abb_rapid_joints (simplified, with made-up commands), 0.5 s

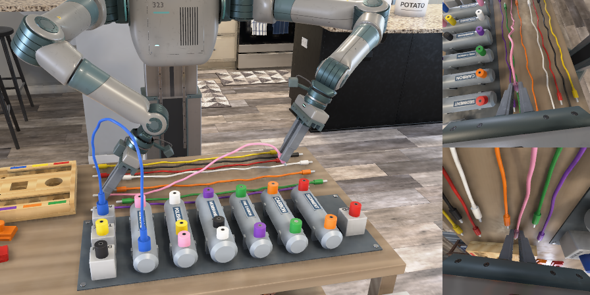R joints 90 22 -126 102 -100 89 -2, 535 -255 18, -5 -56 -82, 100 -9 0, 13. L joints 91 57 -108 105 -74 55 -50, 570 246 107, 0 -44 -90, -100 0 0, 13. Torso joints 793. Base. Camera 1650 -176 692, -88 19 -44, 21 98 2
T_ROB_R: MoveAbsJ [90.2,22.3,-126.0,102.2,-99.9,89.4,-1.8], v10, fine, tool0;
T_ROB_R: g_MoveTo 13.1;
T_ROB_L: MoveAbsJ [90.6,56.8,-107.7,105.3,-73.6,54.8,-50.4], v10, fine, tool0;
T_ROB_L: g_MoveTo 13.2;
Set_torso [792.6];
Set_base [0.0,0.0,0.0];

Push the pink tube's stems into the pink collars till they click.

T_ROB_R: MoveAbsJ [96.2,44.4,-115.4,112.8,-94.9,71.2,-16.6], v200, fine, tool0;
T_ROB_R: g_MoveTo 0.0;
T_ROB_L: MoveAbsJ [87.0,58.5,-102.0,101.6,-62.0,53.5,-60.9], v80, fine, tool0;
T_ROB_L: g_MoveTo 0.1;
Set_torso [793.9];
Set_base [0.1,-0.1,0.0];
